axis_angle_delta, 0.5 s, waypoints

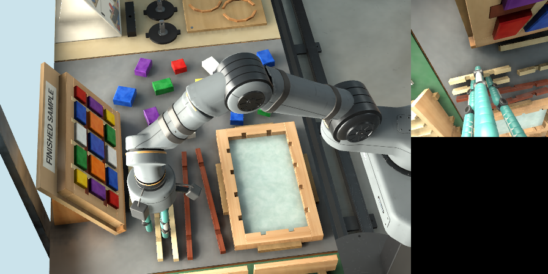R 635 27 19, -1 0 -100, 49 -87 0, 32. Base. Camera 589 786 1351, -5 -60 -80, -99 12 -2

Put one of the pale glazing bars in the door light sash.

position: 0.0 0.0 0.0; rotation: 0.31 -0.95 0.03 0.1; gripper: 1.0
